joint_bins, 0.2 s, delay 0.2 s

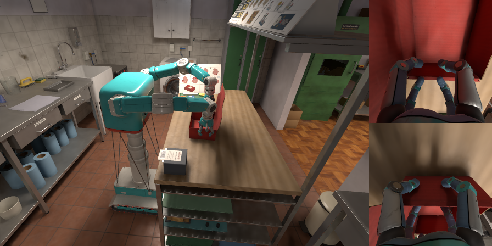R joints 105 52 -104 83 124 -61 -94, 538 -171 62, 1 26 -97, -71 69 17, 64, tips 0 -37 123, 38 0 123, 0 40 123, -38 0 123. L joints 110 28 -98 63 -60 75 -83, 552 50 95, 2 -9 -100, -70 -72 5, 42, tips 0 28 123, 28 0 123, 0 -28 123, -28 0 123. Torso joints 375. Base. Camera 479 -1111 688, -7 85 -52, 100 10 3

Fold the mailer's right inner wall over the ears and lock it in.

135 117 118 124 126 124 133 117 128 128 128 128 128 128 128 127 127 128 128 128 128 128 128 128 128 128 128 92 128 128 128 128 128 128 128 128 128 128 128 128 128 128 128 128
